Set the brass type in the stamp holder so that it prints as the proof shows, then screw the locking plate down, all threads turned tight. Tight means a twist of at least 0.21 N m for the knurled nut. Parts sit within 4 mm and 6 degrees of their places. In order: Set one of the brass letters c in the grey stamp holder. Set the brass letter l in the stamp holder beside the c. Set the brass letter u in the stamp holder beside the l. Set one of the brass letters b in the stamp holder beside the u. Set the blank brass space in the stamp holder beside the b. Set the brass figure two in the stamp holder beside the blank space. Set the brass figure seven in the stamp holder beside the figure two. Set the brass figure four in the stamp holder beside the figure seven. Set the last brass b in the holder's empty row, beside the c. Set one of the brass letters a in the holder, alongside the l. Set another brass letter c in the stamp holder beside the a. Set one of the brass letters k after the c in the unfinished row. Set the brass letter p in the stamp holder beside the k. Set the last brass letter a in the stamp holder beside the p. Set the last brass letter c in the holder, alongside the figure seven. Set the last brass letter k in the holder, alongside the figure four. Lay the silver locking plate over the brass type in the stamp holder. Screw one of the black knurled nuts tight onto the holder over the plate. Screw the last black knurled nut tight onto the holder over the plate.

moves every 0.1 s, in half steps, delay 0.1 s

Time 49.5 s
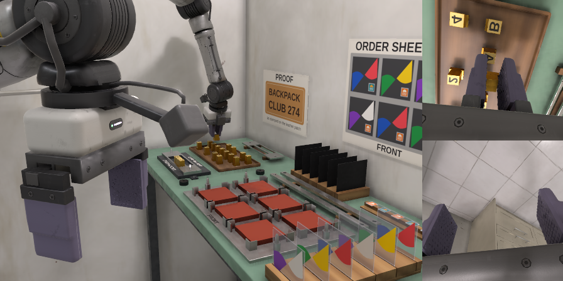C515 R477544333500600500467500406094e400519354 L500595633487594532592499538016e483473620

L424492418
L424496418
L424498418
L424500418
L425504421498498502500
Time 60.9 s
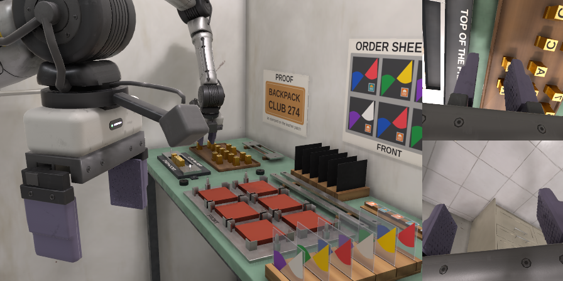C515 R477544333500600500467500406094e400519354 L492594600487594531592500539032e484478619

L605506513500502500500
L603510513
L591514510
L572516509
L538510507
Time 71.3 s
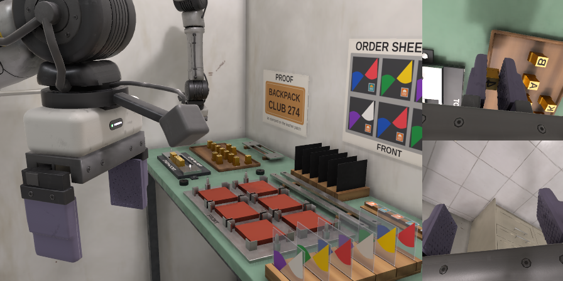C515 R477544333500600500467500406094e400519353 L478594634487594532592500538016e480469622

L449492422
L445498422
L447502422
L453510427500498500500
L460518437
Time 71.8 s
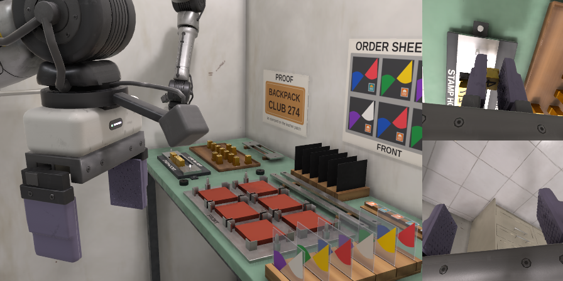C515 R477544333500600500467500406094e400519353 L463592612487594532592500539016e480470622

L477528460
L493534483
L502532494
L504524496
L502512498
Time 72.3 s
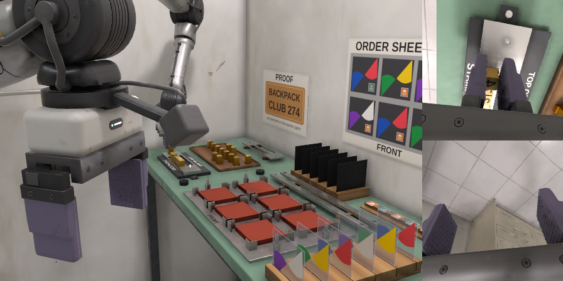C515 R477544333500600500467500406094e400519353 L459599604487594532592500540016e478480620

L500504500498500500500
L500500500
hold
hold
L502502498
L502506496e504506496
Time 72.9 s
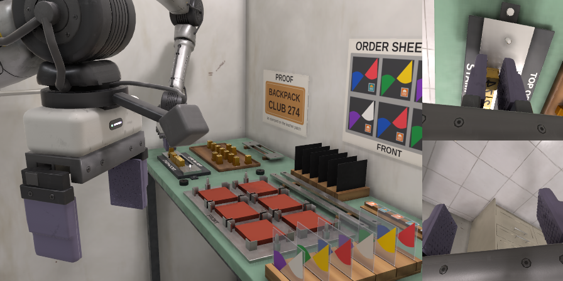C515 R477544333500600500467500406094e400519353 L459600604487594531592500540016e478482620

L500508496e506510494
L500510498
L500510500
L500510500
L500508498
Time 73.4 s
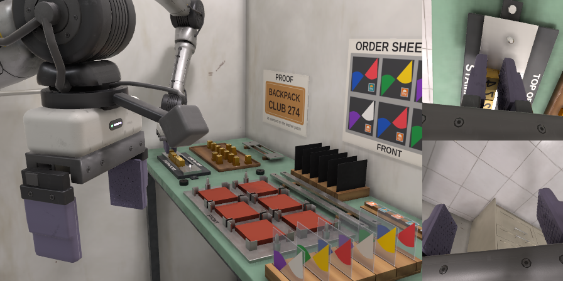C515 R477544333500600500467500406094e400519353 L460603603487594531592500540016e478484619

L500506500
hold
hold
L500500500500500500510
L500500500500500500503
hold
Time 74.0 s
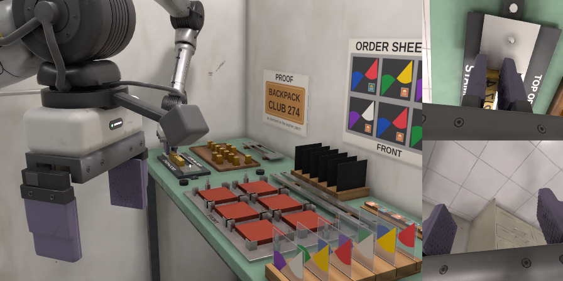C515 R477544333500600500467500406094e400519353 L460604603487594531592500540016e478485619

hold
hold
hold
hold
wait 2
L500478500
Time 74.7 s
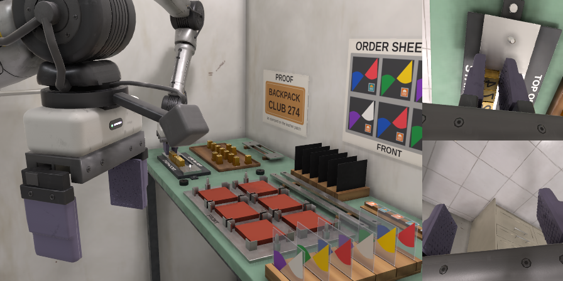C515 R477544333500600500467500406094e400519353 L460604603487594531592500540019e478485619

L502458504500500500513
L518454525
L537466547
L552478564
L557488572
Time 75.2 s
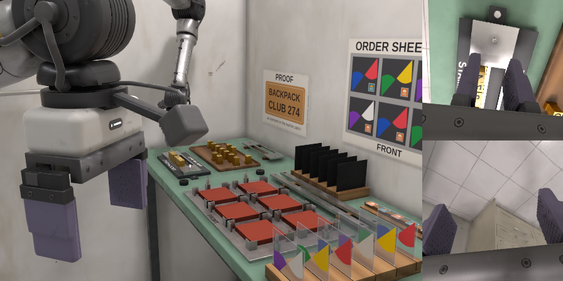C515 R476544333500600500467500406094e400519353 L462596606487594531592500540029e480476621

L559494576500502500500
L561498576
L561502576
L561506574502500500500
L561508574
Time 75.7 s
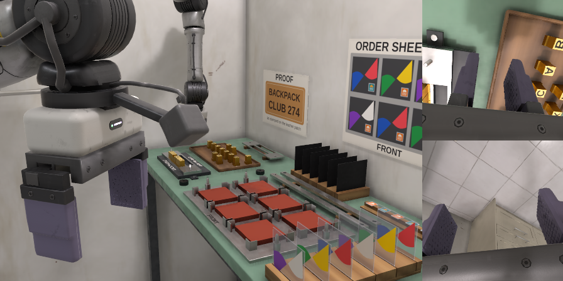C515 R477544333500600500467500406094e400519353 L479594628487594531592500539032e481469621

L559510572
L550514564500502500500
L539516549
L522512528
hold
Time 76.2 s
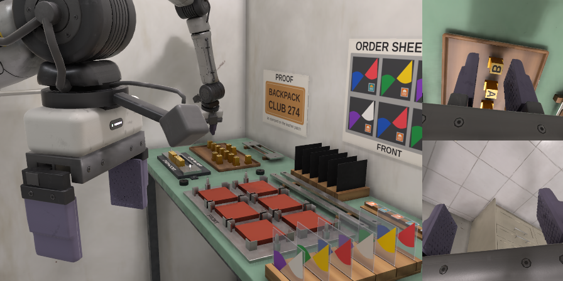C515 R477544333500600500467500406094e400519353 L492597644487594531592500539032e482475620

hold
hold
hold
L498514500
L498530498
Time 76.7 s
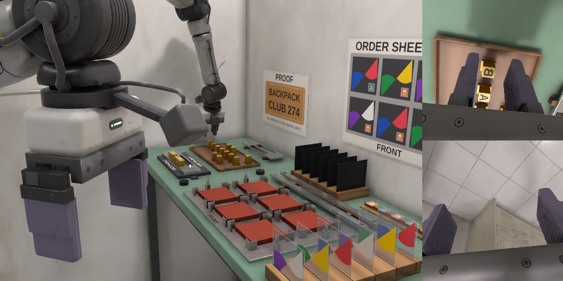C515 R477544333500600500467500406094e400519353 L494598647487594532592500539032e482476620

L498536498
L500530500
L500516502
L500506500
hold
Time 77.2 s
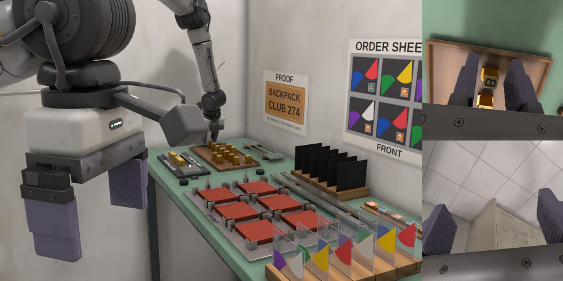C515 R477544333500600500467500406094e400519353 L494605647487594531592500539032e482483618

L500500500500500500468
hold
hold
hold
hold
hold
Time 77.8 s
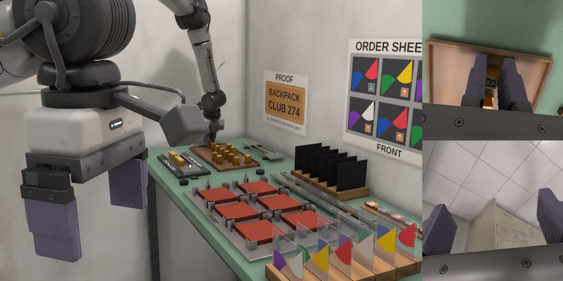C515 R477544333500600500467500406094e400519353 L494605647487594531592500539017e482483618

hold
hold
L500476500
L500454494
L494444470
L483450435
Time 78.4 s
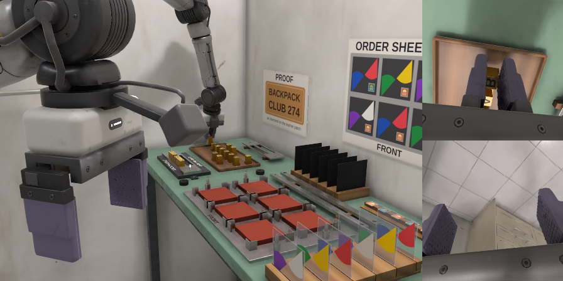C515 R477544333500600500467500406094e400519353 L494600646487594532592500538016e482478619

L474464408
L471478398
L470488392500498500500
L470492390
L470496392
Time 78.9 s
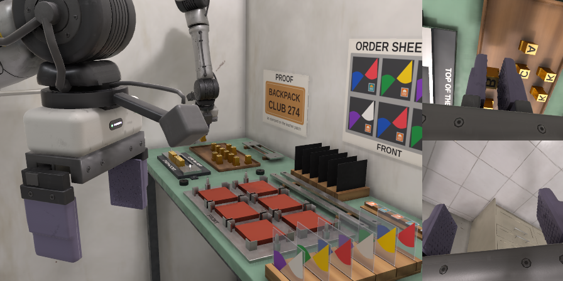C515 R477544333500600500467500406094e400519353 L487591620487594532592499539016e482468621

L469498394
L470502392
L472504392
L473510398498498500500
L476518412e507558480
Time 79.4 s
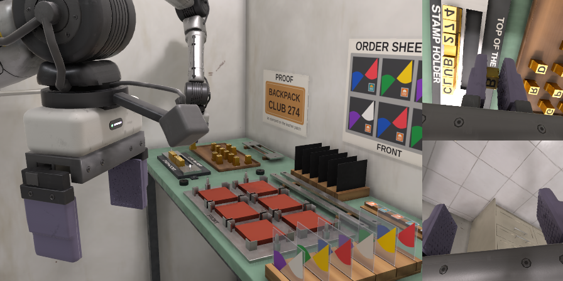C515 R477544333500600500467500406094e400519353 L480591594487594532592500539016e482477619

L486528445
L498534476
L502530494
L502522496
L502512496
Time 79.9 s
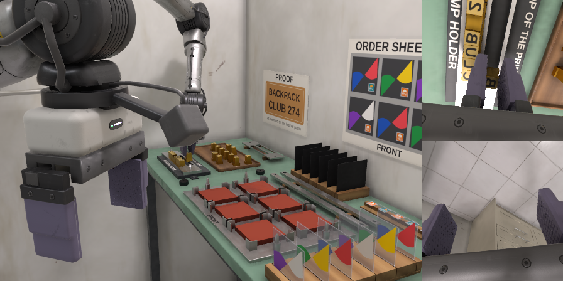C515 R477544333500600500467500406094e400519354 L477599581487594531592500540016e483489615

hold
L500500502
hold
hold
hold
L500504500
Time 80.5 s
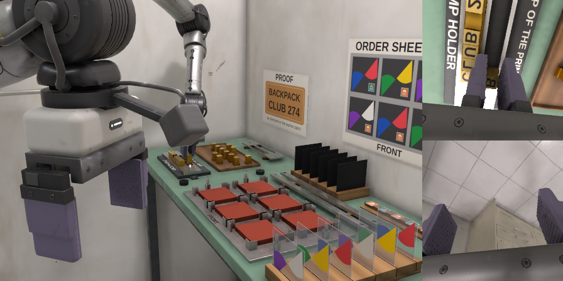C515 R477544333500600500467500406094e400519354 L477600581487594531592500540016e483490615

L500506500
L500510498
L502512498
L502512498
L502510496
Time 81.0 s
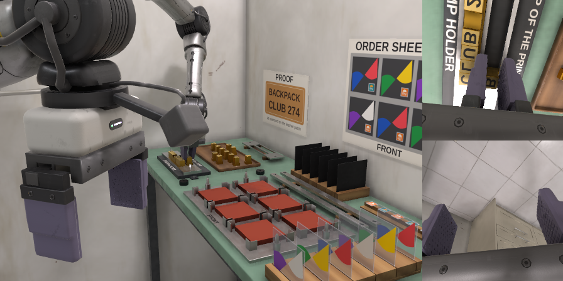C515 R477544333500600500467500406094e400519354 L477602581487594531592500540016e483492614

hold
L500502496
hold
L500502500
hold
L500500500
L500500500500500500510
L500500500500500500503
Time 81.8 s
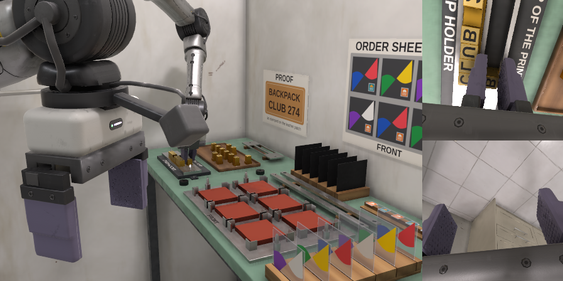C515 R477544333500600500467500406094e400519354 L477603580487594531592500540016e483493613

hold
hold
hold
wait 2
L500478500
L502458502500500500513
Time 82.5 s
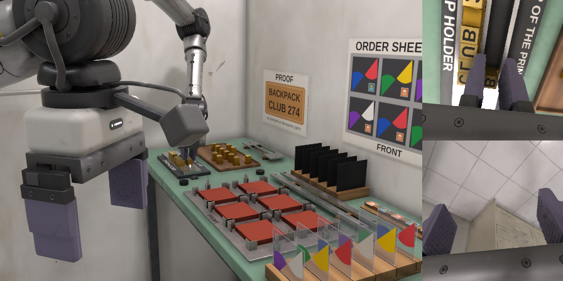C515 R477544333500600500467500406094e400519354 L478603580487594531592500540019e483493613

L521454520
L541466537
L558478552
L568490559
L572498561500502500500
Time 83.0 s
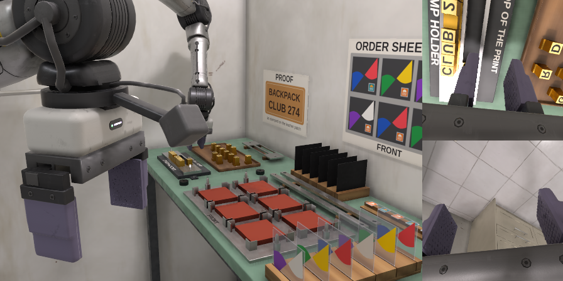C515 R477544333500600500467500406094e400519354 L483595585487594531592500540032e484482617

L572504561
L570508563
L568510561
L558514552502502500500
L545518539
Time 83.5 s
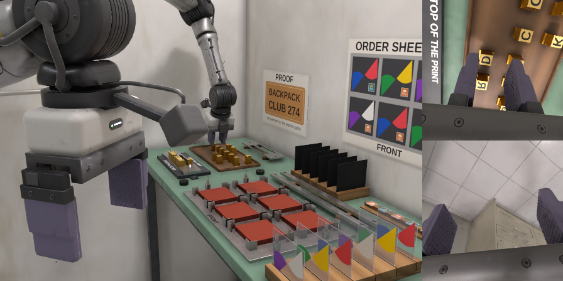C515 R477544333500600500467500406094e400519354 L504595603487594531592500539032e486479617

L525514520
hold
L500500502
hold
L500502500
